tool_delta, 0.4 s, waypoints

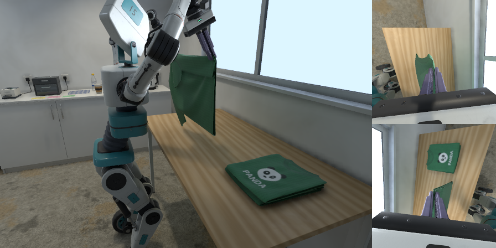R 111 34 944, 44 88 16, -83 47 -31, 8. L -106 32 1533, 43 89 16, 83 -46 31, 7. Base. Camera 1338, 0 34 94, 100 0 0

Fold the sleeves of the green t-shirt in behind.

R501499510500500500501 L501501510500500500501 B499500500
